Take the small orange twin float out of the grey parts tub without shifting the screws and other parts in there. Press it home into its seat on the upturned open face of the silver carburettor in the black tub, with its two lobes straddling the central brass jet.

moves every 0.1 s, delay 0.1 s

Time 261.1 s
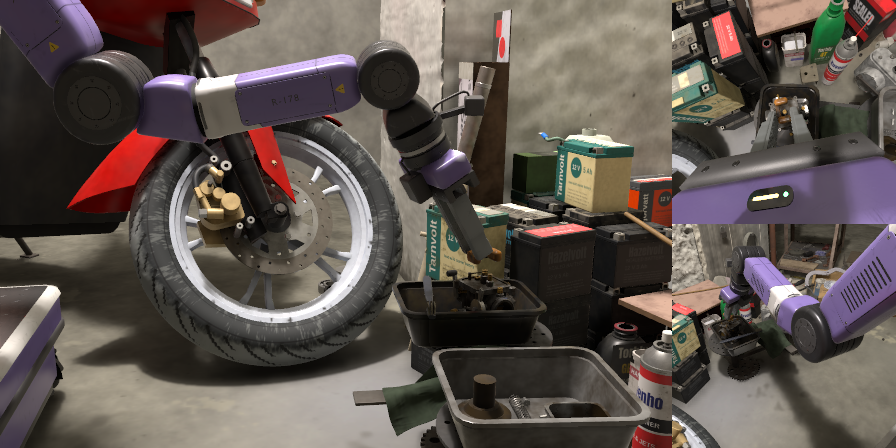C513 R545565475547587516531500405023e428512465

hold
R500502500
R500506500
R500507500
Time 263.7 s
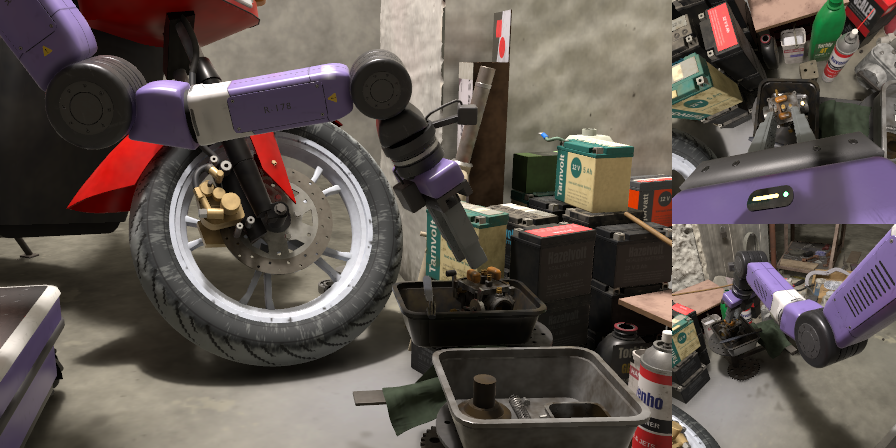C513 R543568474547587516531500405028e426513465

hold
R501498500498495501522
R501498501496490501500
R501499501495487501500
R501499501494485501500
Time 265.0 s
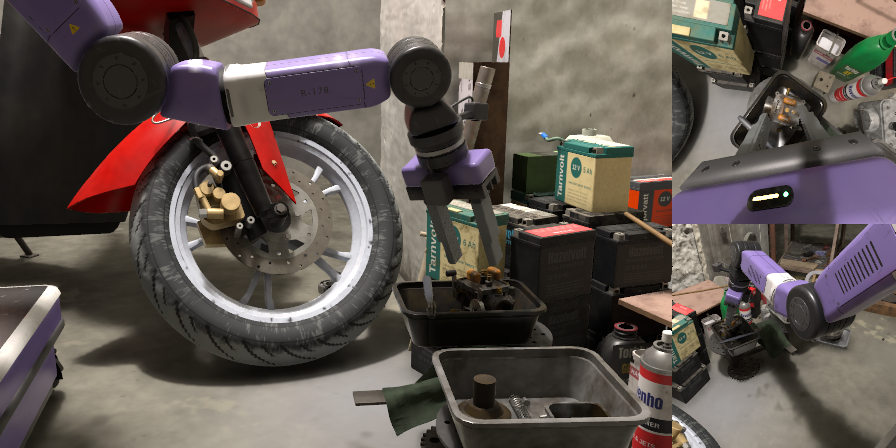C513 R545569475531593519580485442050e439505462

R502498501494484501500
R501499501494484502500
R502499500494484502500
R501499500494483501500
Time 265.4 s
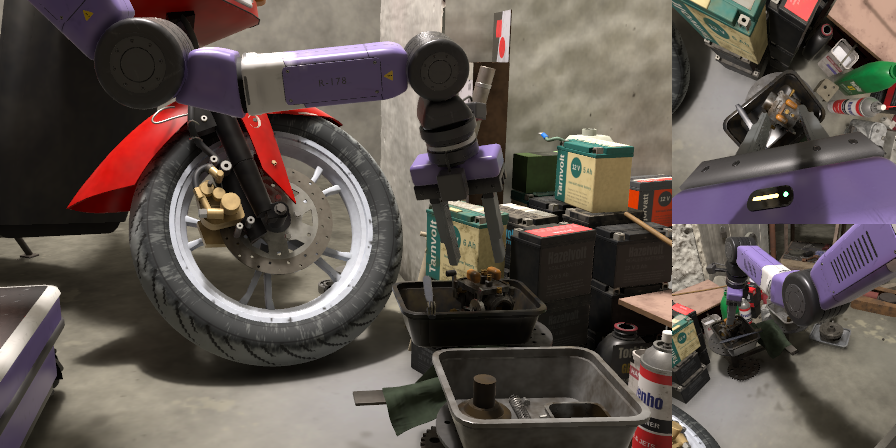C513 R545569475526595517591482463050e443501461

R501499500494483501500
R501499501494484501500
R501499500494484501500
R502499500494484501500
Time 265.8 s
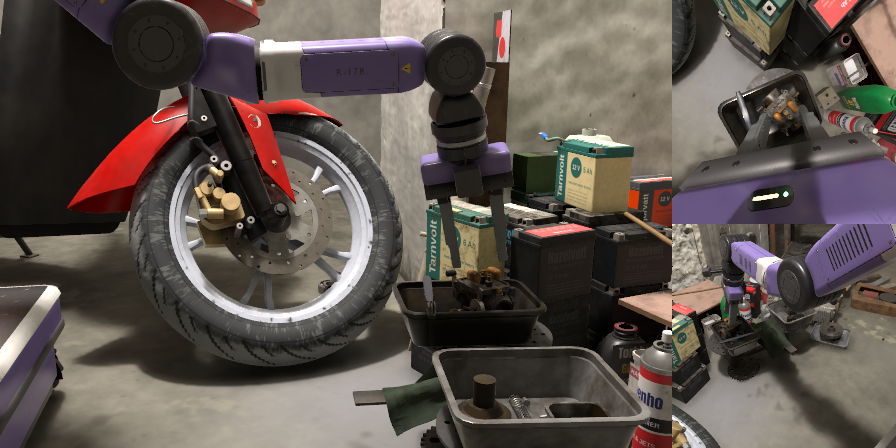C513 R546569475519597514598482493050e449495461

R502499499494484501500
R501499500494484501500
R501499500494484501500
R502499500494485501500
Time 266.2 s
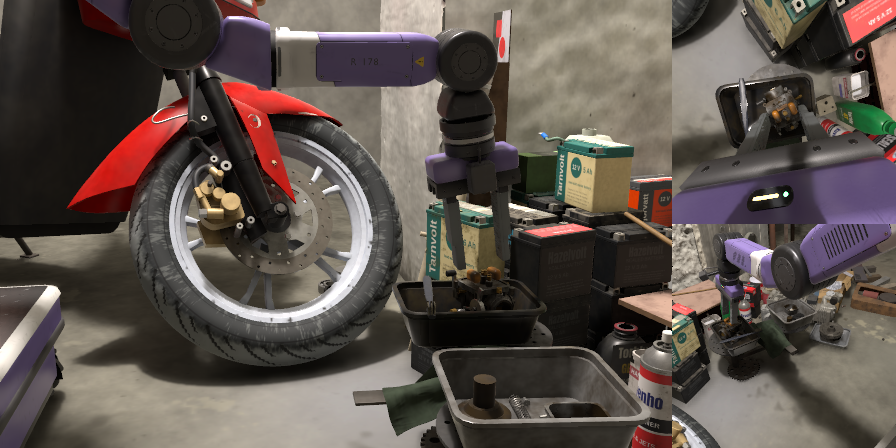C513 R547569475514599509597484519050e453489461

R502500500496489501500
R501502500497493501500
R501505500
R501507501
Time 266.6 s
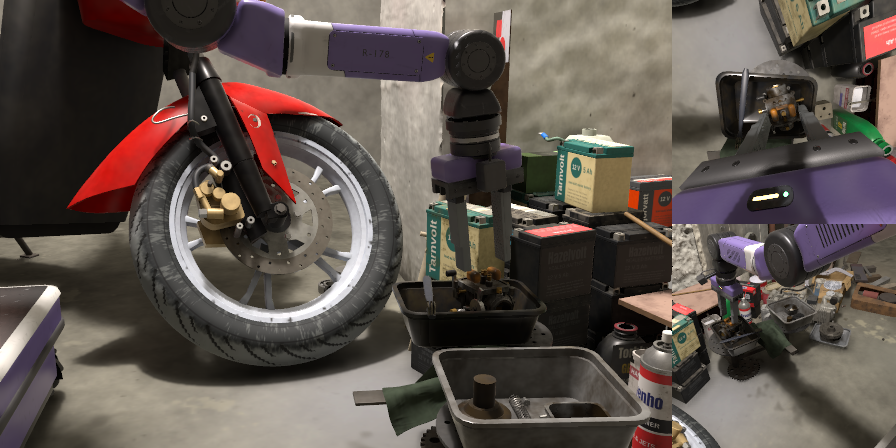C513 R548571475512599504593488534050e457484462

R501507501
R501507500
R501503500
hold
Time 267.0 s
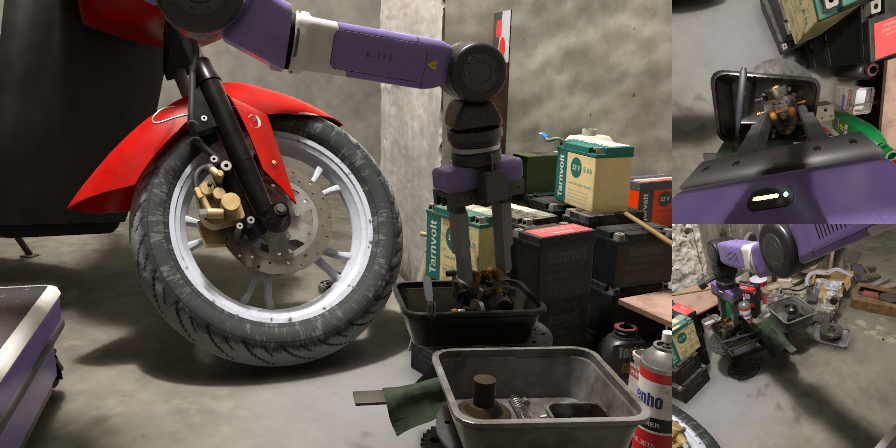C513 R548574475512599504593488534050e459481463

hold
hold
R500499500500499500460
R500499500500499500460
R499498500500500500460
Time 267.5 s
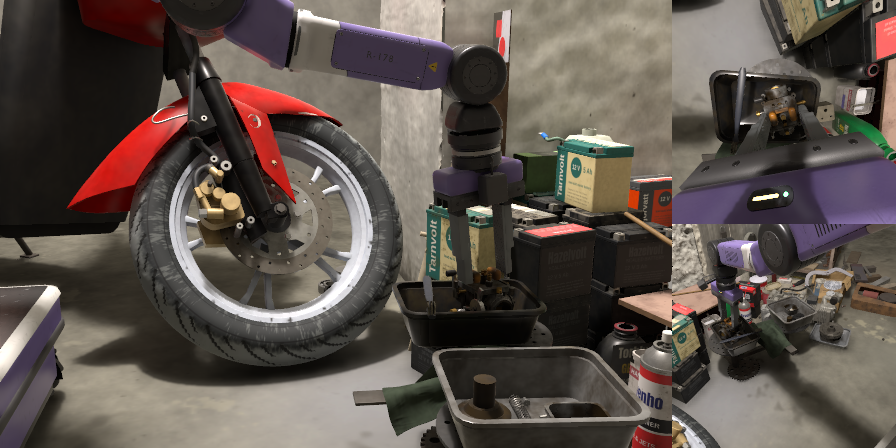C513 R548574475512599505593487535048e459481463

R499498500500500500490
R499499500500500500490
R499501500500500499490
R498504500
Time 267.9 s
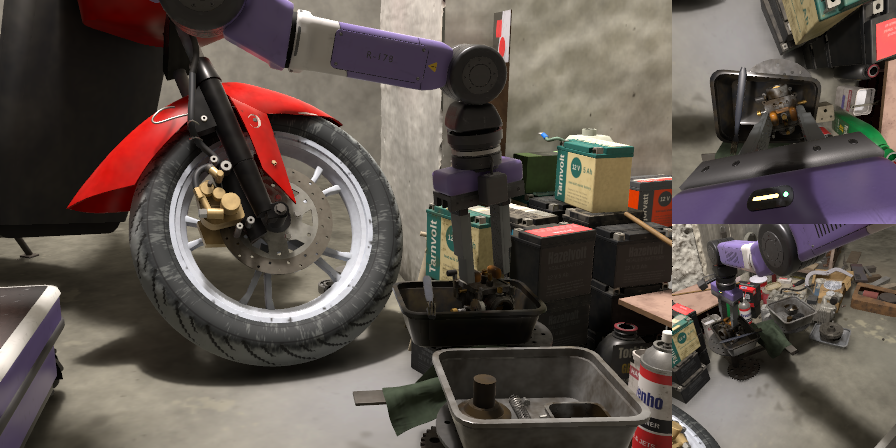C513 R548574476512599505593487535044e458482463

R496506499
R495509499
R494511499
R493512499
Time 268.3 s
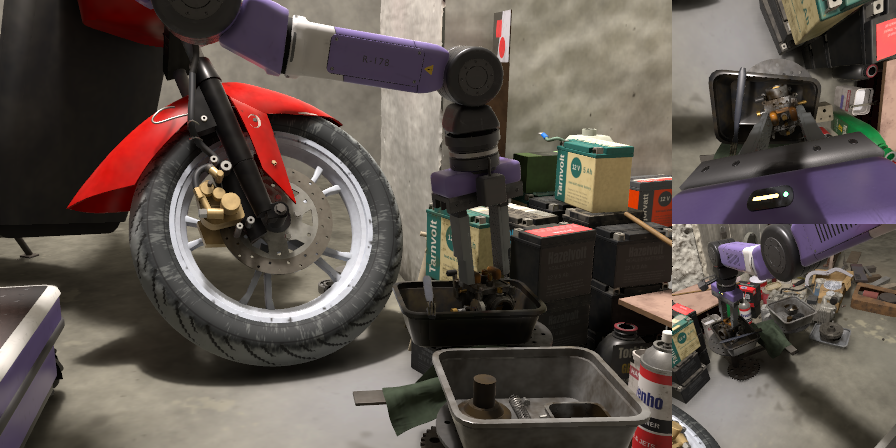C513 R548575476513599505593486535044e457484463

hold
R494509499
R495506499
R497504499
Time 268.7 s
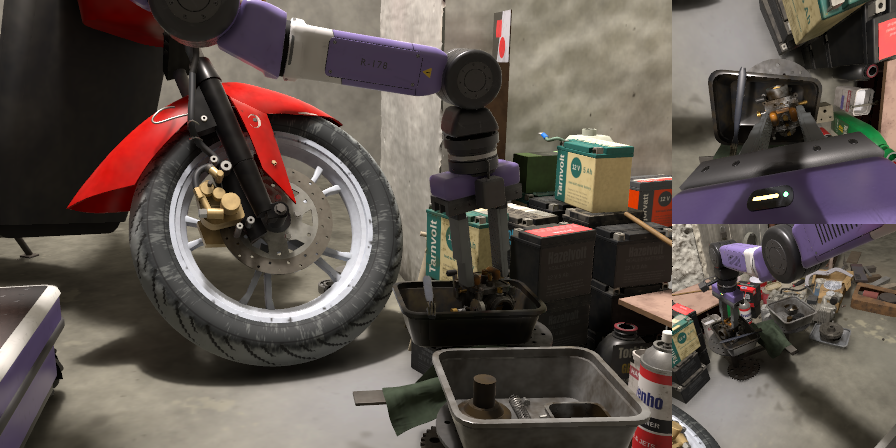C513 R548575476514599505593485535043e457484463

R498501500
R499499500
hold
hold
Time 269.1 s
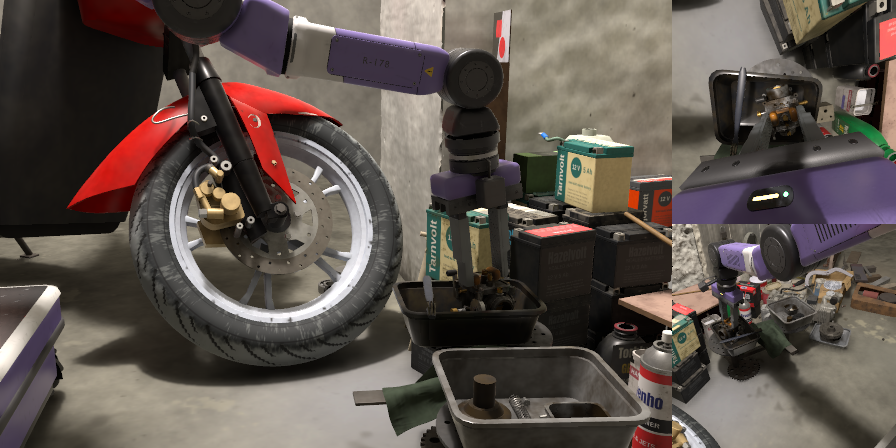C513 R548575475513599505593487535043e458483463

R499500500
R498502500
R496506499
R494510499
R493513499
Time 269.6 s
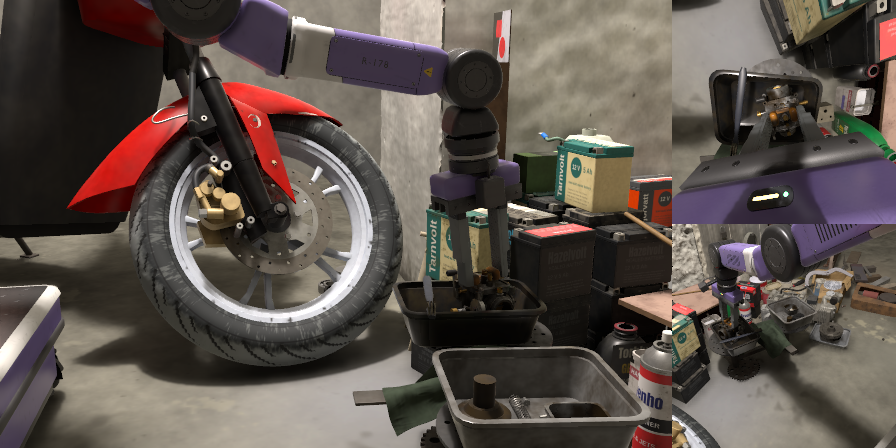C513 R548575476513599505593486535043e457484463

R492515499
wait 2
R494511499
R495507499
R497503499
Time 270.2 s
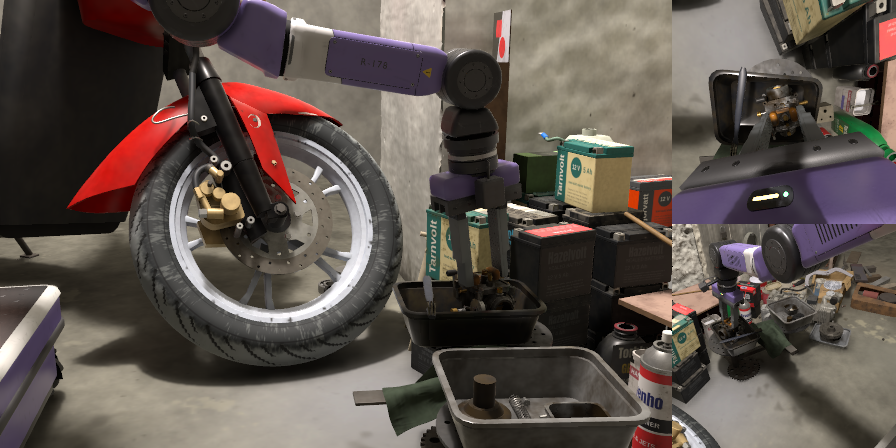C513 R548576475513599505593486535043e457484463

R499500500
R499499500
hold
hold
